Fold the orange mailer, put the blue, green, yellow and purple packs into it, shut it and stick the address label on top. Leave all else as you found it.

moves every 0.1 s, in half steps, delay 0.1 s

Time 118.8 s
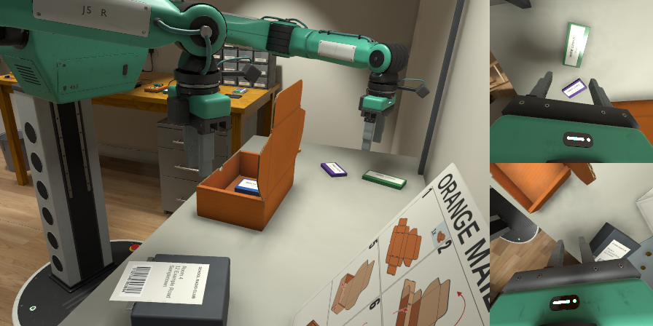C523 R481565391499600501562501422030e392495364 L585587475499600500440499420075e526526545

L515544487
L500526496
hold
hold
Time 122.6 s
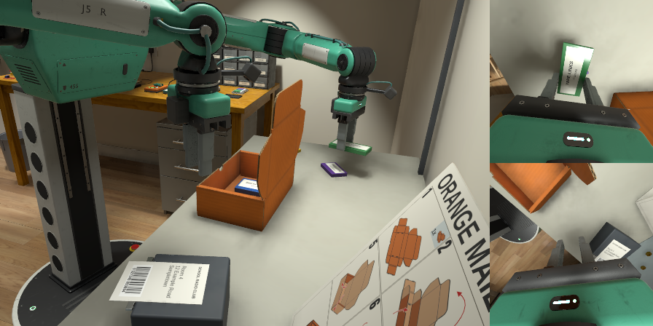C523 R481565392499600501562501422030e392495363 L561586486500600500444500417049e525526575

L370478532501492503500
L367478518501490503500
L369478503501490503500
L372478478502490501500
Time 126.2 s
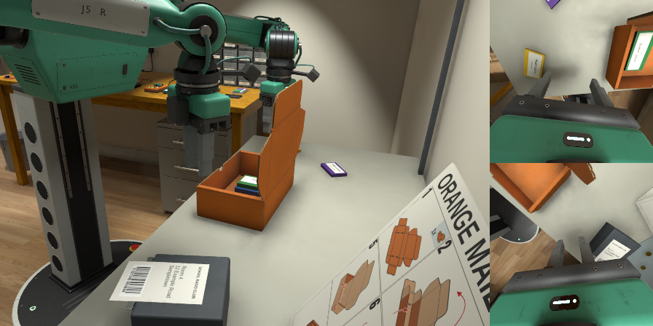C523 R481565392499600501562501422030e392495363 L523580501500600500439500420079e518523598

L535526612500514500500
L529548587500512500500
L519560556501508498500
L508554526503504499500
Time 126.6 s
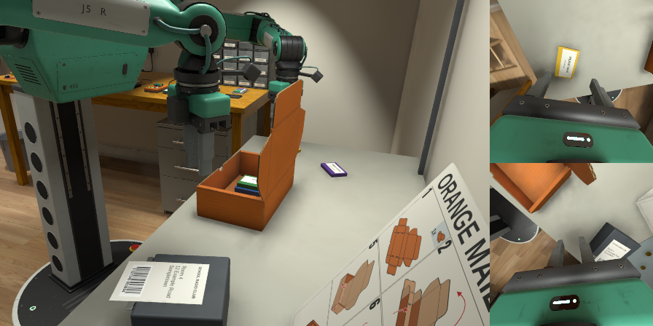C523 R481565392499600501562501422030e392495364 L531588523499600499432499427079e509522614

L500536504
L496516498500500500500
hold
hold
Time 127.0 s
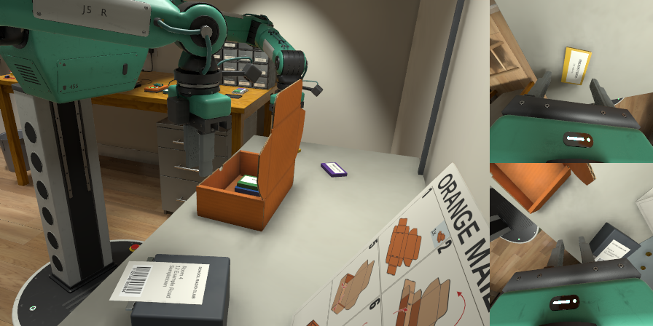C523 R481565392499600501562502422030e392495364 L531595524499600500431499427079e509523614

hold
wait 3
L498498499
L499498497
hold
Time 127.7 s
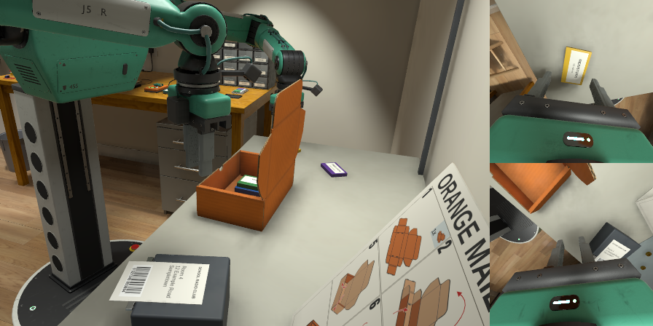C523 R481565392499600501562501422030e392495364 L531595524499600500431499427079e509523614

hold
hold
L495524498500502500500
L492548494500504500500
L491552496
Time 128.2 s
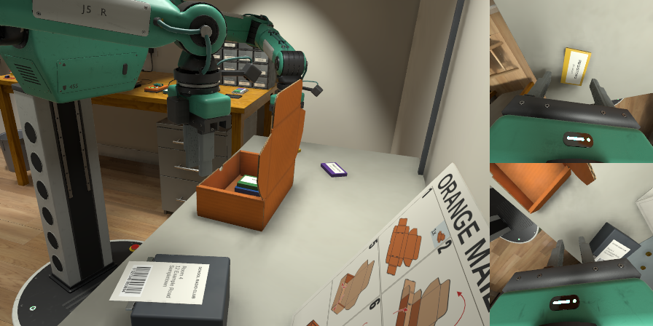C523 R481565392499600501562501422030e392495364 L531598524499600500431500428079e509525613

L495538498
L496520498e506502492
L498506499
L498498499
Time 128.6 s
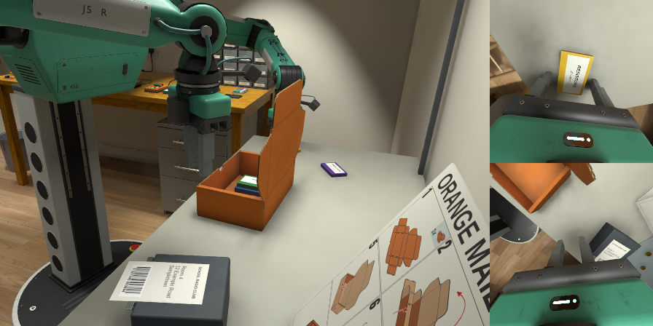C523 R481565392499600501562501422030e392495364 L530605523499600500430500429079e510526611

L497498501500500500473
hold
hold
hold
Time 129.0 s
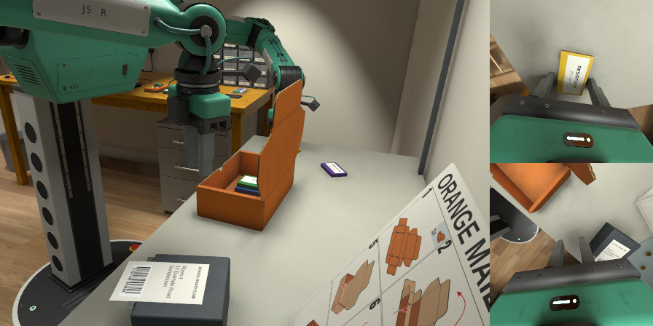C523 R481565392499600501562501422030e392495364 L530605523499600500430500429055e510526611

L498498499
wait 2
L496468498
L493436490500498500500
L481418465500494500500
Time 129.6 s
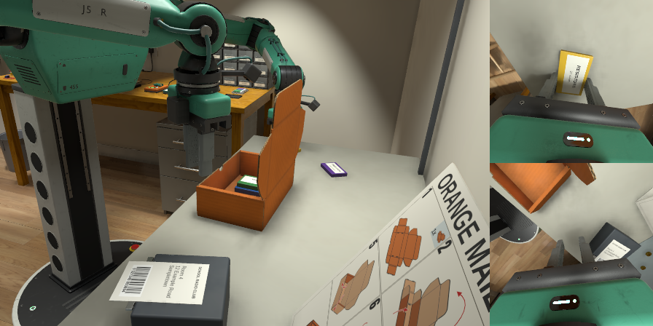C523 R481565392499600501562501422030e392495364 L530601523499600500430499428054e510525612

L464420434500490500500
L450434406500490500500
L443452392500488500500e550512397
L439466387502486501500e550510387
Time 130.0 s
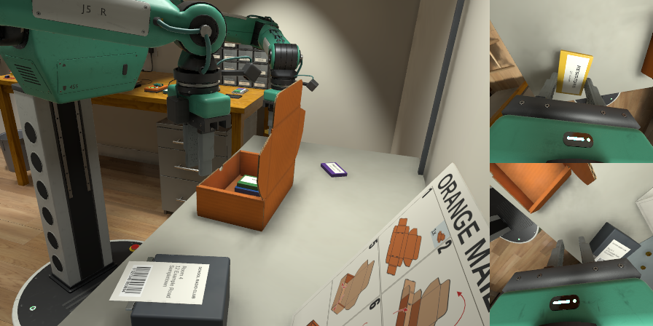C523 R481565392499600501562501422030e392495364 L523587508499600499435499424054e517526598

L437468386500486500500e544512377
L435472386500484500500
L438474385500484500500
L443476383500484500500
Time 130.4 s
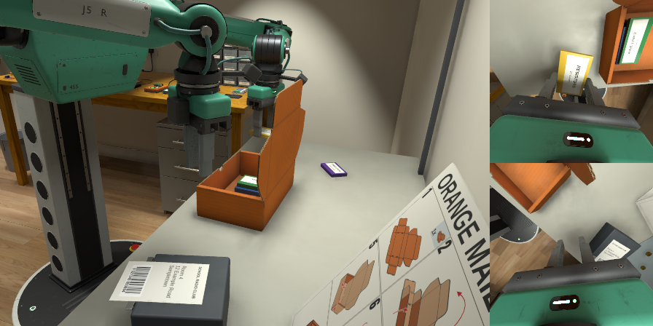C523 R481565392499600501562501422030e392495364 L510581484499600500444500417054e525528573

L451478380500484500500
L461482375498486499500e502500363
L472488371498486499500e492498365
L482494369498488499500e482500367
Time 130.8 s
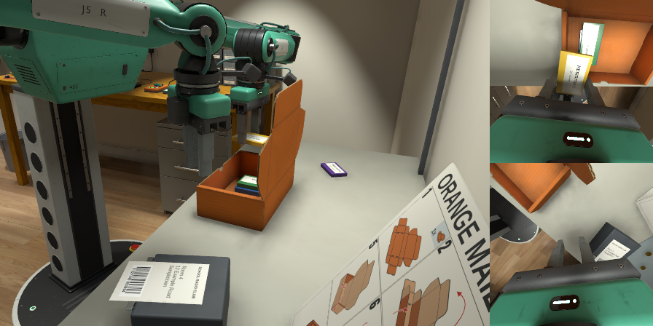C523 R481565392499600501562501422030e392495364 L501577458500600500453500411054e526529544

L489506372500490500500e475504375
L493540392498490499500e470518399
L496574420498490499500e469538427
L499600458e475550463
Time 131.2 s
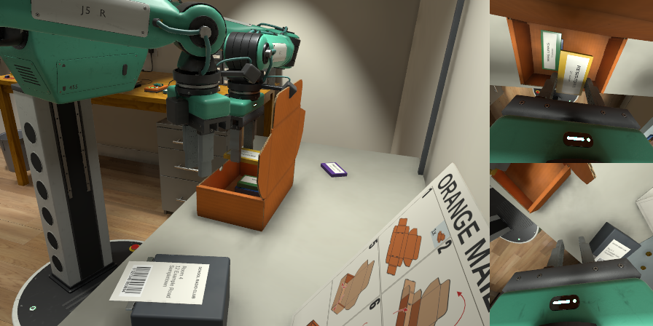C523 R481565391499600501562502422030e392495364 L498582434499600501461500408054e520532523

L503608488e483552490
L503592503
L502564505
L500530504
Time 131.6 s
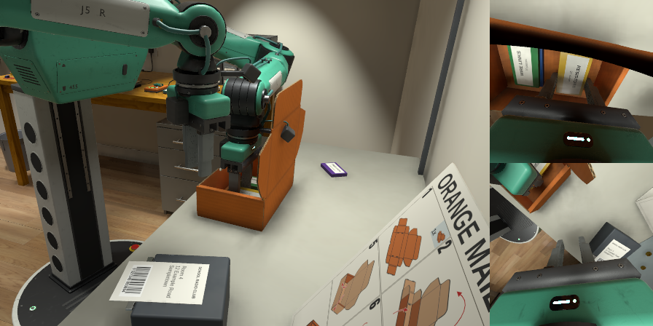C523 R481565392499600501562501422030e392495363 L498602430499600500462500407054e517541521

L500510504
hold
L499498502
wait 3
L500498504
hold
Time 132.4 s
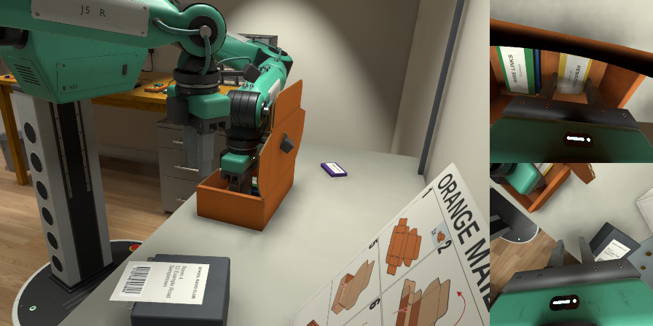C523 R481565391499600501562502422030e392495363 L498605430500600500462500408054e517542522

hold
hold
L499498502500500500511
hold
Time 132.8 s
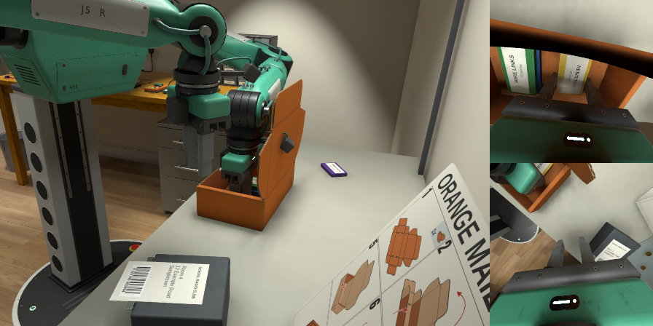C523 R481565391499600501562502422030e392495364 L498605431500600500462500408062e517542522

hold
hold
L499482502
L499454502
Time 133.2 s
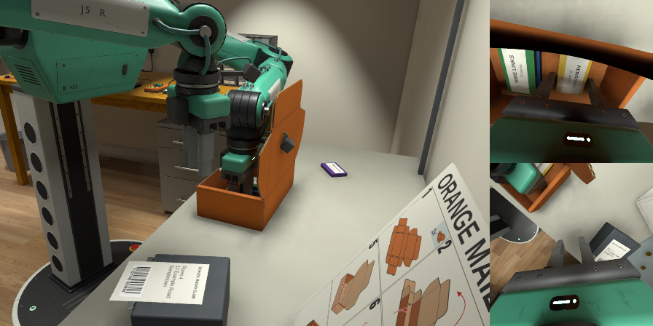C523 R481565391499600501562502422030e392495364 L498604431500600500462500408065e517541522

L499418502
L500392504500502500500e514448498
L506388527500508500504e521440516
L519402561500518500500
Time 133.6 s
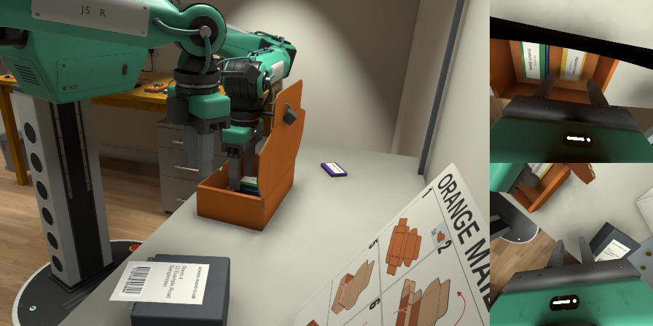C523 R481565391499600501562502422030e392495364 L499584432500600500460500408069e520532523

L531430593500524500500
L541456615500526500500
L547472621500528500500
L553480622502532501500
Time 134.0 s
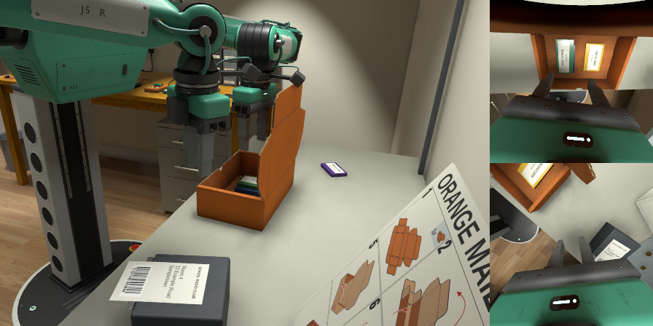C523 R481565392499600501562502422030e392495364 L507573453500600499444499417069e526526545

L562482615502536501500e507482621
L573482607502542501500e501478612
L587484595500546500500e494480596
L598494579500546500500e491490579
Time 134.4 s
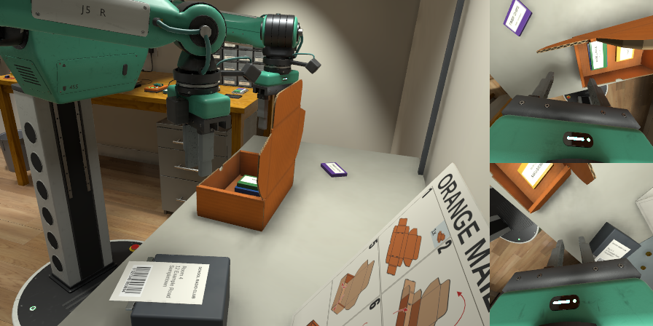C523 R481565392499600501562501422030e392495363 L522569475499600500422499437069e527522568

L608508561500544500500e492496553
L617524543501540498500e495502526
L619540529501534498500e498508504
L615554516501530498500
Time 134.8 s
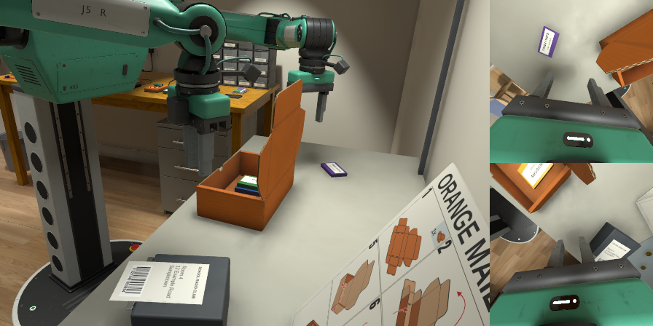C523 R481565392499600501562501422030e392495364 L546574486499600500408499461069e525522577

L599568509501526498500
L576580506499524497500
L548576501499518497500
L520560500
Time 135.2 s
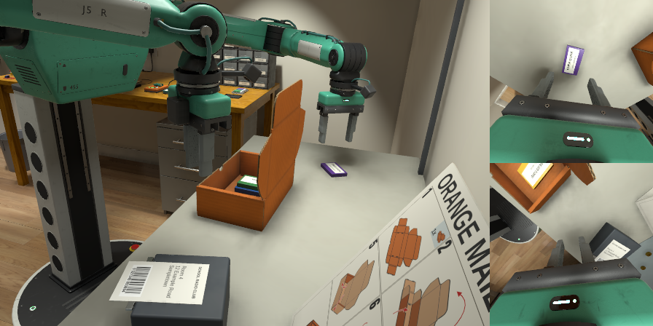C523 R481565392499600501562501422030e392495364 L563589488499600500403499477069e525528573

L503538499501504498500
hold
hold
hold
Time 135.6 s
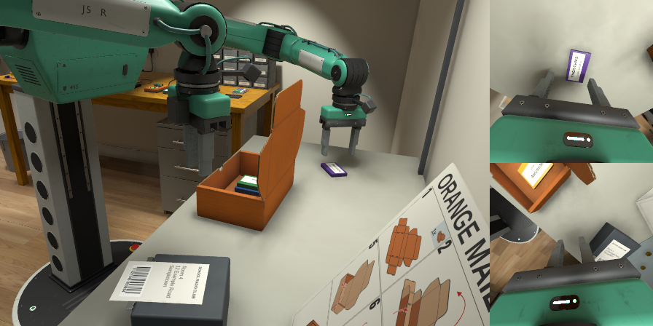C523 R481565392499600501562501422030e392495364 L564594487499600500402499479069e525530572

L498498499
L496502498
L489524495
L479546493500502500500e498516490
L483552495
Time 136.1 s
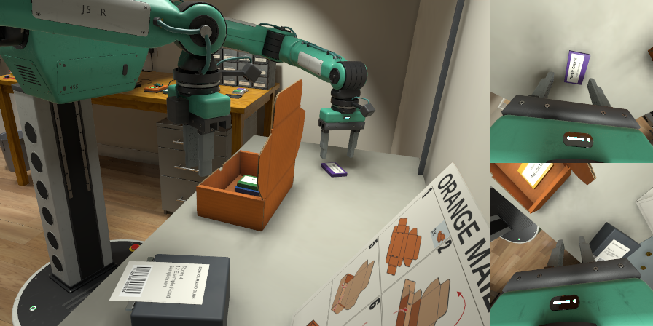C523 R481565392499600501562501422030e392495364 L562600487499600501402499480069e525532571

L493540497
L496522500
L497506501
hold
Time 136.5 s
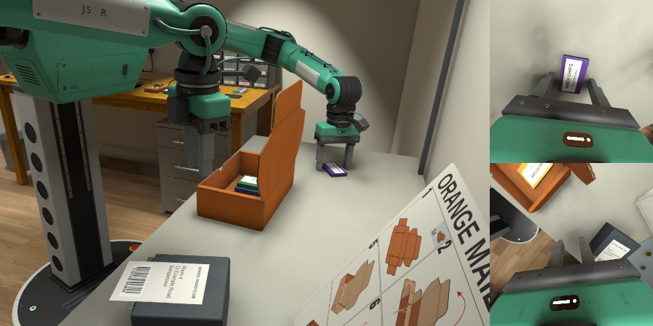C523 R481565392499600501562501422030e392495364 L561605486499600501402499480069e524534570

L498498499498500499473
L498498499
hold
hold
hold
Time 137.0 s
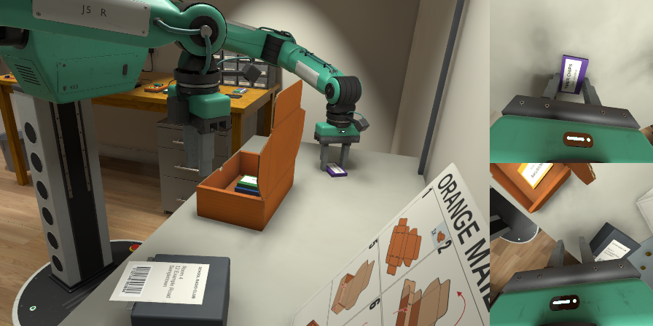C523 R481565392499600501562501422030e392495364 L561605486499600500402499480044e524534571

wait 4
L496496500
hold
hold
L500498500
L498494499
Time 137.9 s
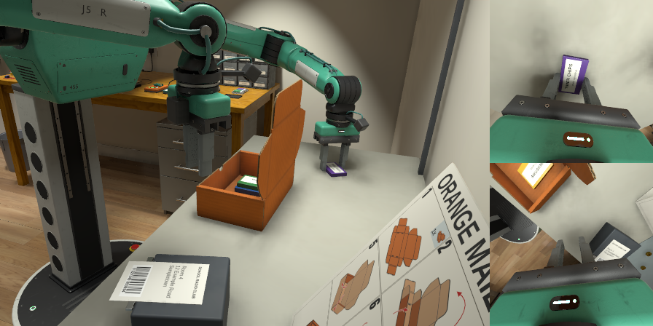C523 R481565392499600501562501422030e392495364 L561605486500600500402499480044e524534571

L496468500500498500500
L488438503500494500500
L459418513500486500500
L424416519500478500500
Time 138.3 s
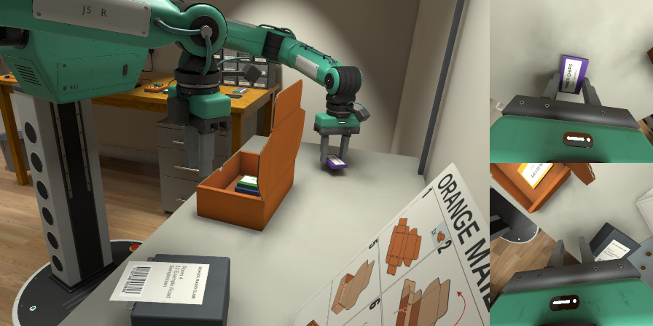C523 R481565392499600501562502422030e392495364 L558595487500600500403499475044e525530574

L397428524502474501500e495472546
L381446521502470501500
L373460505502466501500
L371468480501462503500
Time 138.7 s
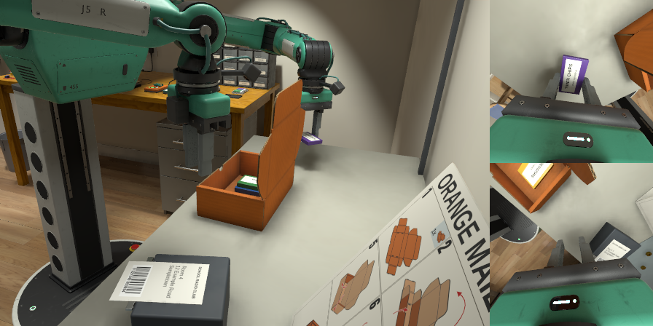C523 R481565392499600501562501422030e392495364 L535583490501600500411500455044e523526583

L380478449501460503500
L393486422501460503500e517512413
L406490401501460503500e517514389
L419490392500460500500e511512376
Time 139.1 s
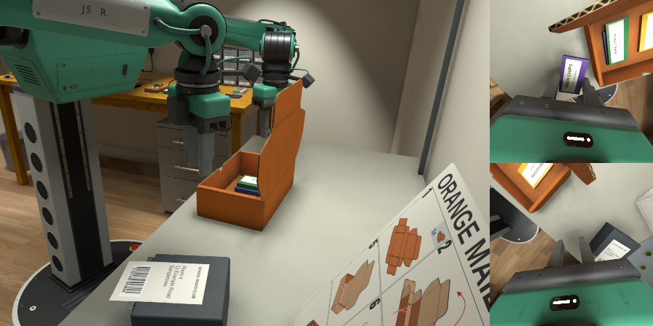C523 R481565392499600501562501422030e392495364 L513579476500600500427500432044e526528568

L433490385500462500500e503514370
L446490380500466500500e494512366
L458490374500470500500e486504365
L467496372498472499500
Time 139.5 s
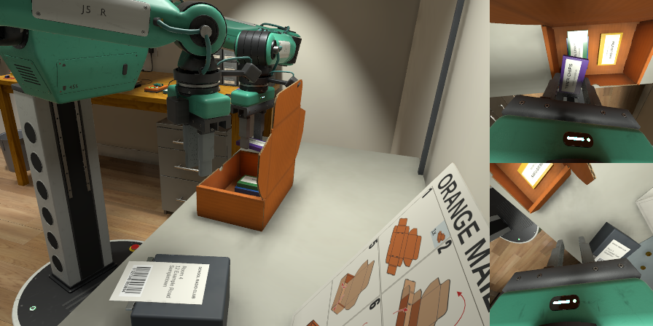C523 R481565392499600501562501422030e392495364 L502578451500600501446500416044e525530540

L476520382498472499500
L482552402497472501500
L490586443497482501500
L497602481498492499500e481548483
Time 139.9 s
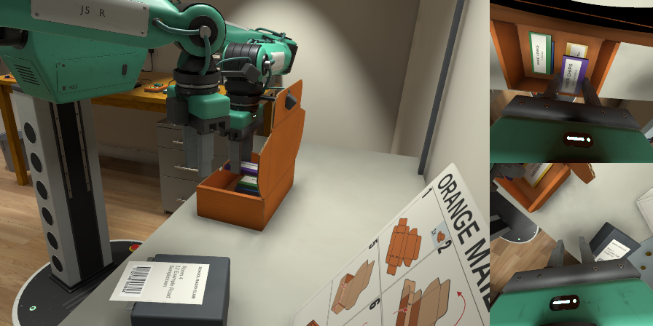C523 R481565391499600501562502422030e392495364 L498587430499600500462500407044e519535521

L501592503
L502564505
L501532503
hold
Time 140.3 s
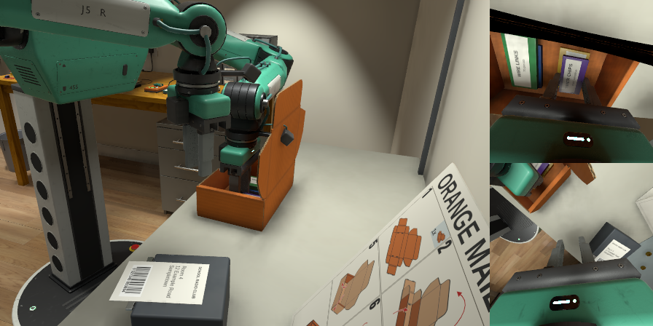C523 R481565392499600501562501422030e392495364 L498602430500600500463500407044e517542521

hold
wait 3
L500498504
hold
hold
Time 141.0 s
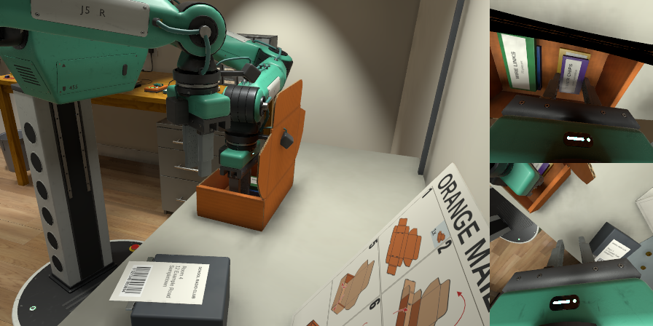C523 R481565391499600501562502422030e392495363 L498602430500600500463500407044e517542522

hold
R523488502506496496500 L499500502500500500511
R548478500513488490500 L499494502
R563470495526474481500 L499470502
